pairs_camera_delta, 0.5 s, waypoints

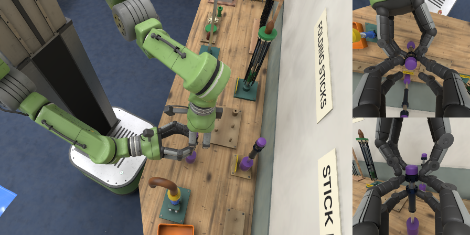R 45 64 718, 99 -12 9, 15 86 -50, 24, tips 18 -18 146, 18 22 147, -18 17 145, -18 -15 145. L 64 46 685, 2 49 87, 7 -87 49, 32, tips 19 25 147, 18 -23 146, -18 -25 147, -18 24 147. Base. Camera 832, -2 -50 -87

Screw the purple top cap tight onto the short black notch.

R: position x=-2 y=+0 z=+0 rotation rx=-0.1 ry=+0.1 rz=+0.1 grip=-16 thumb thumb_x=+0 thumb_y=+6 thumb_z=-3 index index_x=+0 index_y=-15 index_z=-6 middle middle_x=+0 middle_y=-8 middle_z=-3 ring ring_x=+0 ring_y=+6 ring_z=-2 | L: position x=-8 y=-15 z=+9 rotation rx=-1.6 ry=-32.9 rz=-58.7 grip=+1 thumb thumb_x=+0 thumb_y=-1 thumb_z=-1 index index_x=+0 index_y=-2 index_z=+1 middle middle_x=+0 middle_y=+1 middle_z=+0 ring ring_x=+0 ring_y=+0 ring_z=+0
